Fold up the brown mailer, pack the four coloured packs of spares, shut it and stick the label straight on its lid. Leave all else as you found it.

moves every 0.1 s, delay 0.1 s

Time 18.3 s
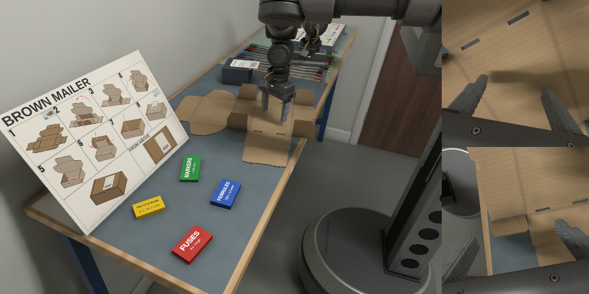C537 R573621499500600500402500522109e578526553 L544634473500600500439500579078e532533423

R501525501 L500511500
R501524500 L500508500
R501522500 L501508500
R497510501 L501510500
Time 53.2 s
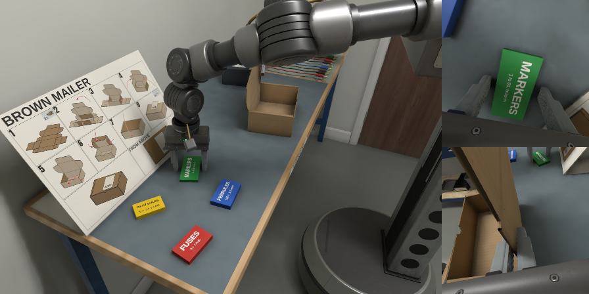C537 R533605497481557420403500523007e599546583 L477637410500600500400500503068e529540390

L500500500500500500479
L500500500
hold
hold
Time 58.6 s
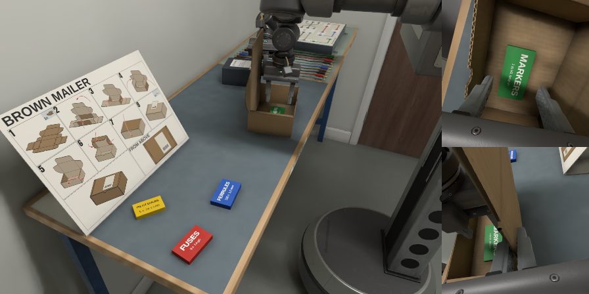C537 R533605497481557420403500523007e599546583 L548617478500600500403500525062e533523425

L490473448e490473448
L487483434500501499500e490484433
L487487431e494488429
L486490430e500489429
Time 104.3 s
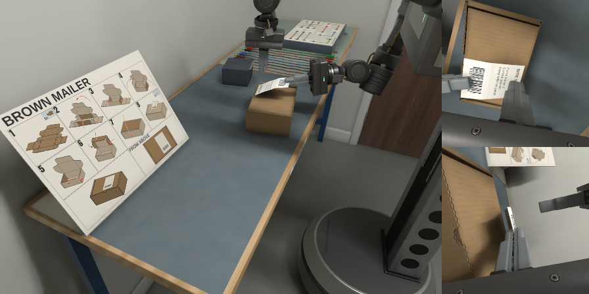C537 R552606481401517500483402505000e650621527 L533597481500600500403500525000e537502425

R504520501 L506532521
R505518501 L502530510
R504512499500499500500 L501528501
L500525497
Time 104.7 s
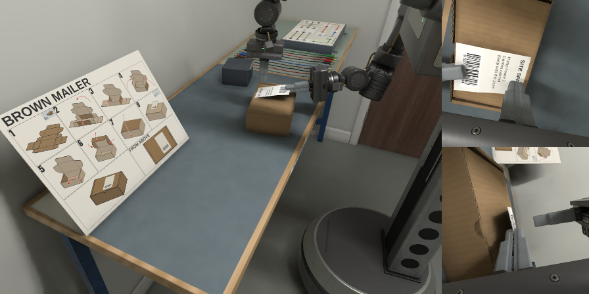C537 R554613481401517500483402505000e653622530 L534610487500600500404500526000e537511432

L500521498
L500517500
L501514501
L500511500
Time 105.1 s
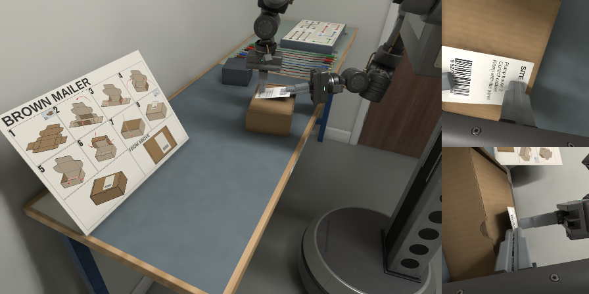C537 R554614481401517499483402505000e653622530 L535617486500600500404500526000e537516433

hold
L500502499
hold
hold
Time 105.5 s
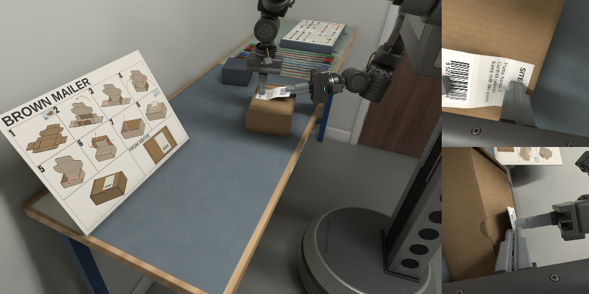C537 R554614481401517499483402505000e653622530 L535618486500600500404500526000e537517433

R500500500500500500512
hold
hold
hold
hold
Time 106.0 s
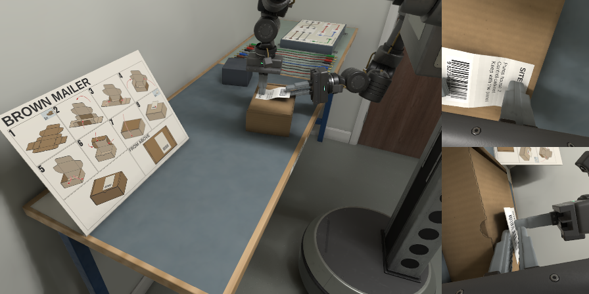C537 R554614481401517499483402505012e653622530 L535618486500600500404500526000e537517433

R500500500
R502500500
R509499500 L500502500
R518498501
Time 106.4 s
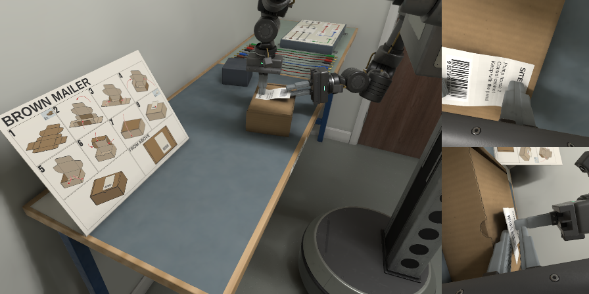C537 R554614481401517499483402505012e654622530 L535618486500600500404500526000e537517433

R525497507 L499503500
R525496516
R521497532e519495533
R517497544e516490547 L500502500
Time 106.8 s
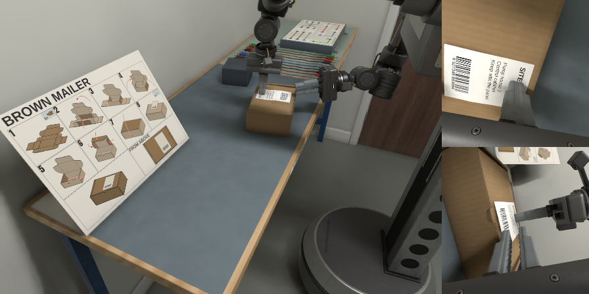C537 R564612485401517499483402505012e663622536 L535618486500600500404500526000e537518433

R514497552e515485556 L501497499
R513497553500500501540e515481557 L504492498
R508497553500500501540e511476559 L518492495
R503497553500500500540e506470560 L532497491
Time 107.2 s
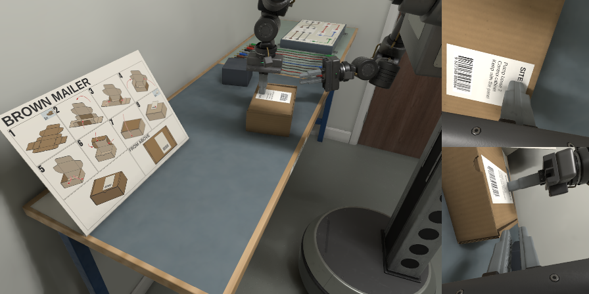C537 R569611505401517499483401505022e669614559 L536617486500600500404500526000e536516432

R499497554500500500540e504465558 L526505493
R498498551500501500527e504463553 L511510497
R498499534e503474534 L502509500
R499500514500500500500e501489514 L500506500
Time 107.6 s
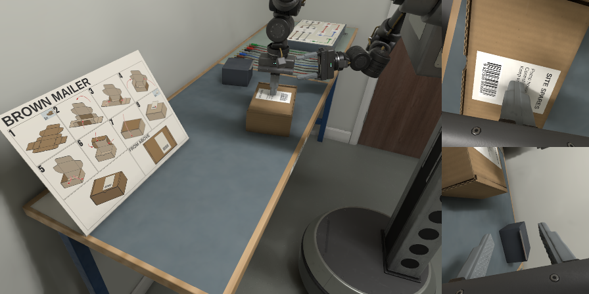C537 R570610526401516500484401505071e670601579 L544619483500600500404500526000e536517432

R500500501
L500503500
L500497499
L503492499
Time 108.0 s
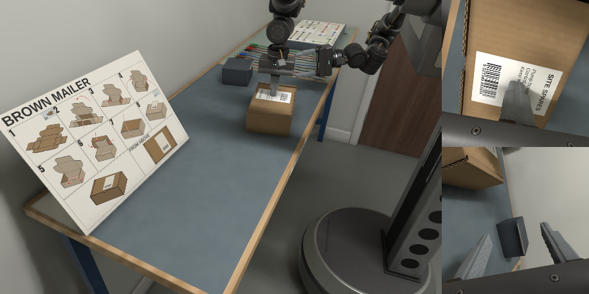C537 R570610527401516499484401505071e670601580 L544619483500600500404500526000e536517432

L518492495e501490499
L532497492
L527505493
L512510497
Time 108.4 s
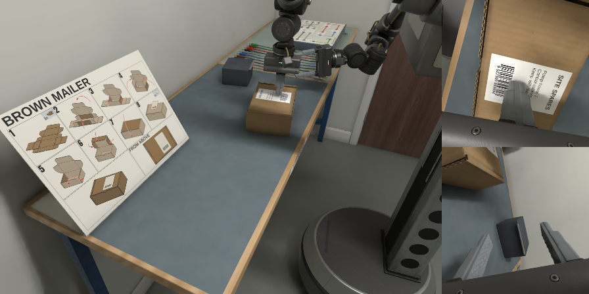C537 R570610527401516499484401505071e670601580 L552617481500600500404500526000e536515432

L501509499
L499506500
hold
hold
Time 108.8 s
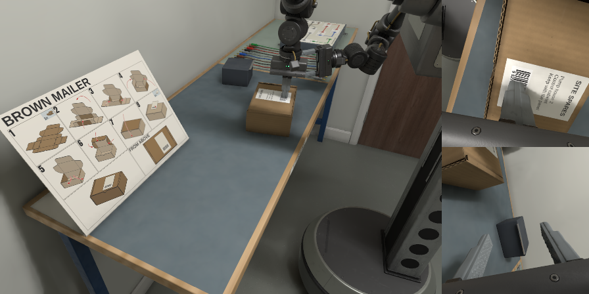C537 R570610527401516499484401505071e670601580 L553619481500600500404500526000e536517432

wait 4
R499500501
hold
hold
hold
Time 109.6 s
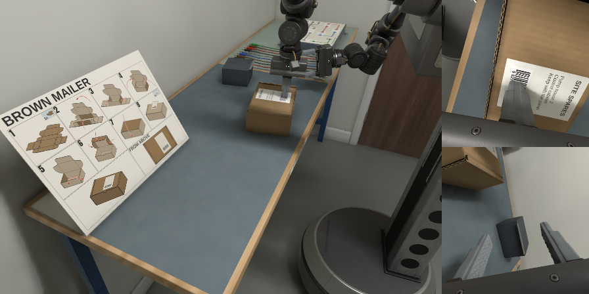C537 R570610527401516499484401505071e670601580 L553619481500600500404500526000e536517432

L499491499
L499478497500500500540
L497469485500500500540
L496469470500500500540
L494472458500500500540e493475459
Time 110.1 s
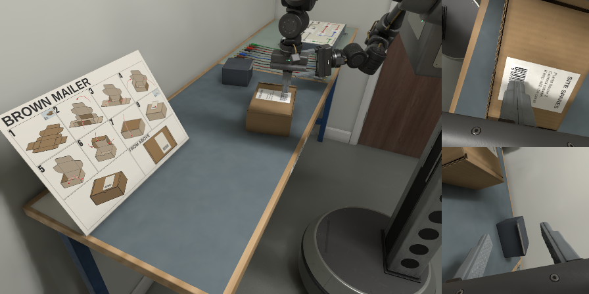C537 R569610528401516499484401505071e670601580 L552611477500600500404500526013e535509425

L493476452500500499540e494477453
L493478451499500499540e496478451
L494478451499500500540
R500500501 L494477452500500500540
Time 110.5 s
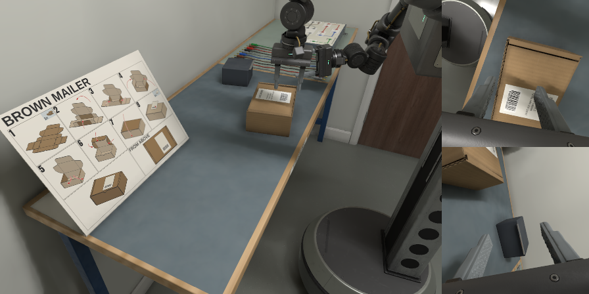C537 R569610527401516499484401505071e670601580 L550601459500600500404500526071e533500405

L494478454500500500532
L496486470
hold
hold
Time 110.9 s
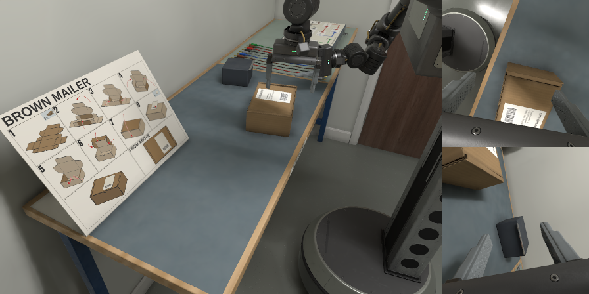C537 R569610527401516499484401504071e670601580 L548594443500600501404500526110e534496391

L500500502
hold
hold
hold
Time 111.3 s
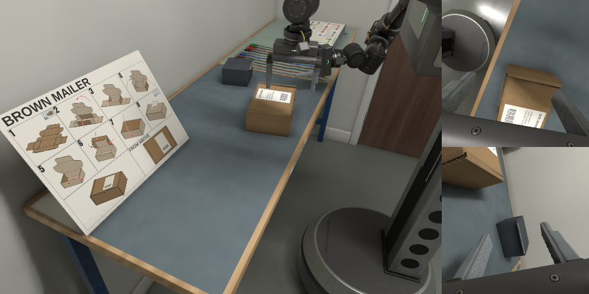C537 R569610528401516499484401505071e670601580 L548594444500600500404500526110e534496391

hold
hold
hold
hold
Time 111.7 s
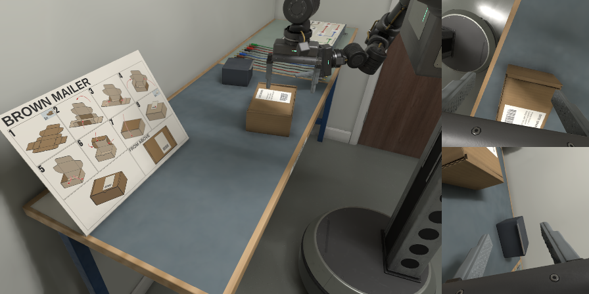C537 R569610527401516499484401505071e670601580 L548594444500600500404500526110e534496391

R500500499
hold
hold
hold
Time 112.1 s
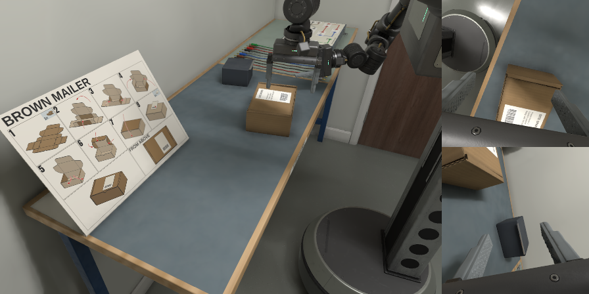C537 R569610527401516499484401505071e670601580 L548594444500600500404500526110e534496391

hold
hold
hold
hold
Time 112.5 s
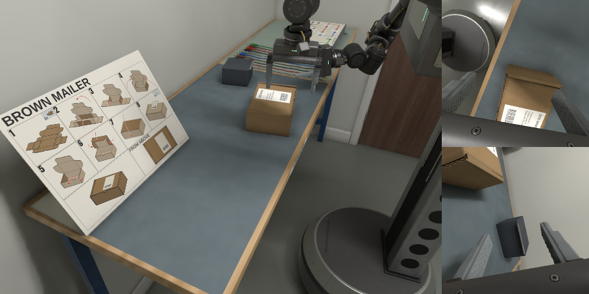C537 R569610527401516499484401505071e670601580 L548594444500600500404500526110e534496391

done
